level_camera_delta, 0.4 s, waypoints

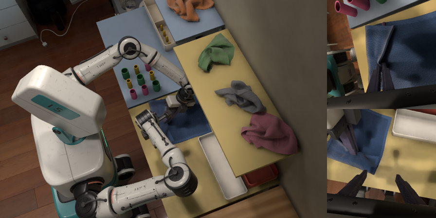R -131 1409 587, 13 99 7, 39 1 -92, 90. L -112 1480 726, -48 86 -17, 81 50 29, 6. Base. Camera 1515, -8 88 47, 100 9 0

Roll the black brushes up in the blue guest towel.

R535492424498504500500 L500496504512500469499 B500500500
